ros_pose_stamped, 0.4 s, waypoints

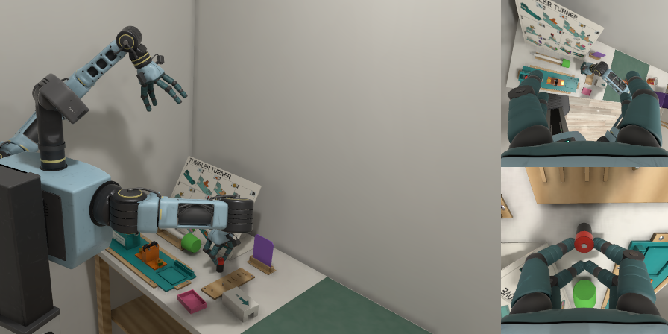R 488 -268 829, 5 13 -99, -95 31 0, 20, tips 19 -18 130, 19 18 130, -19 6 126, -19 -5 126. L 455 -69 1367, 35 -35 -87, -7 -93 35, 112, tips 19 66 131, 19 -66 131, -19 -66 131, -19 66 131. Base. Camera -724 -929 1697, 85 39 -35, 44 -90 7
right_pose: {position: {x: 0.4880, y: -0.2677, z: 0.8291}, orientation: {x: -0.587, y: 0.806, z: 0.039, w: 0.058}}
right_gripper: {position: 0.0196}
right_thumb: {thumb_x: 0.0186, thumb_y: -0.0182, thumb_z: 0.1300}
right_index: {index_x: 0.0186, index_y: 0.0176, index_z: 0.1304}
right_middle: {middle_x: -0.0186, middle_y: 0.0063, middle_z: 0.1260}
right_ring: {ring_x: -0.0186, ring_y: -0.0052, ring_z: 0.1257}
left_pose: {position: {x: 0.4546, y: -0.0686, z: 1.3675}, orientation: {x: 0.966, y: 0.000, z: 0.182, w: 0.184}}
left_gripper: {position: 0.1117}
left_thumb: {thumb_x: 0.0186, thumb_y: 0.0661, thumb_z: 0.1310}
left_index: {index_x: 0.0186, index_y: -0.0661, index_z: 0.1310}
left_middle: {middle_x: -0.0186, middle_y: -0.0661, middle_z: 0.1310}
left_ring: {ring_x: -0.0186, ring_y: 0.0661, ring_z: 0.1310}
base: {forward: 0.0000, left: 0.0000, turn_left: 0.000}

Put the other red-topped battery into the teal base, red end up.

right_pose: {position: {x: 0.4882, y: -0.2615, z: 0.8522}, orientation: {x: -0.587, y: 0.806, z: 0.039, w: 0.058}}
right_gripper: {position: 0.0046}
right_thumb: {thumb_x: 0.0186, thumb_y: -0.0022, thumb_z: 0.1243}
right_index: {index_x: 0.0186, index_y: -0.0057, index_z: 0.1202}
right_middle: {middle_x: -0.0186, middle_y: -0.0034, middle_z: 0.1213}
right_ring: {ring_x: -0.0186, ring_y: 0.0033, ring_z: 0.1212}
left_pose: {position: {x: 0.4545, y: -0.0688, z: 1.3675}, orientation: {x: 0.966, y: 0.000, z: 0.182, w: 0.184}}
base: {forward: 0.0001, left: 0.0001, turn_left: 0.001}
